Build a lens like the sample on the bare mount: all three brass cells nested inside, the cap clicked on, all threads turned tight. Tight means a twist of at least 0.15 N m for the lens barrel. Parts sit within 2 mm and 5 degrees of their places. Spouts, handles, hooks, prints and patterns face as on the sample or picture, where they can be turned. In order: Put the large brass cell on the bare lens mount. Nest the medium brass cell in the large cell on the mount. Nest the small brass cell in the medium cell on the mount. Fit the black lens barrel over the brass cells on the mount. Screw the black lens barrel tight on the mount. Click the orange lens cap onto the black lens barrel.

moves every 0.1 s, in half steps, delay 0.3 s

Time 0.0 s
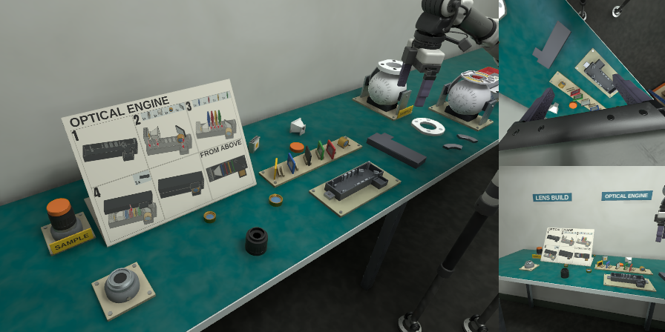C537 R612601466500600500502500400110e690579491

hold
B501502498
B504506492
B508511485
B513516477
B517522470
B520527463
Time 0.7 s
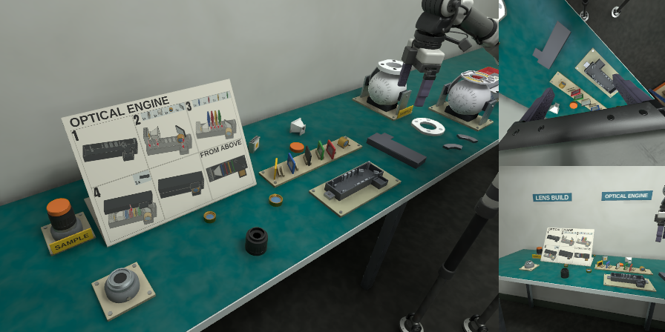C537 R612601466500600500500500400110e690579489

B523530458
B526533453
B528536449
B530539446
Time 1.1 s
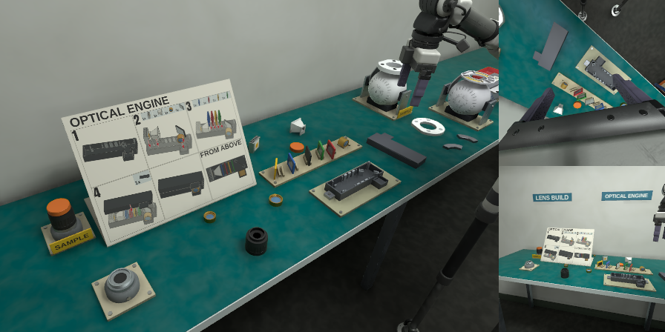C537 R610601466500600500489500401110e691579481

B531540444
B532540443
B532540443
B531539445
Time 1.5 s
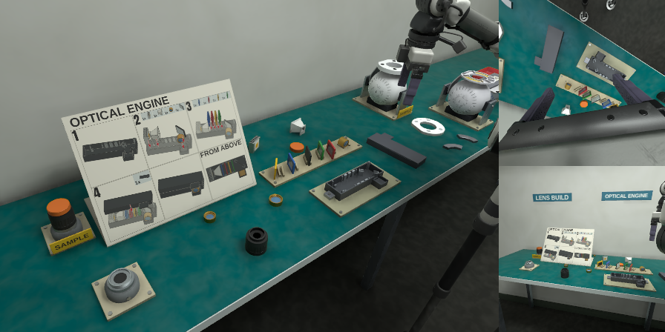C537 R608601467500600500473500404110e690579468

B530537447
B528535450
B525532454
B522529460
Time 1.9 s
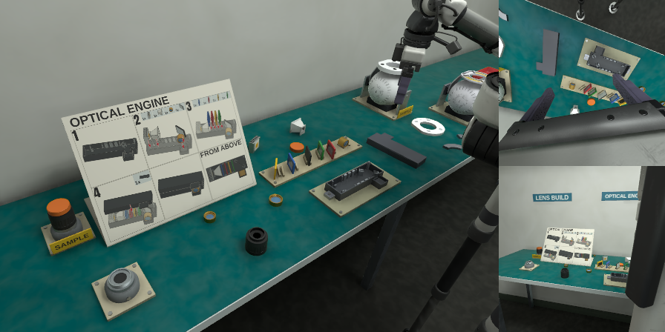C537 R605601468500600500457500410110e687579456

B519525466
B515520472
B511514479
B507509487
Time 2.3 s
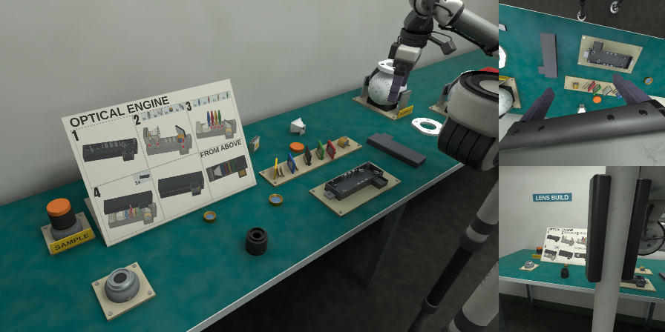C537 R604601469500600500445500416110e683579446

hold
hold
hold
hold
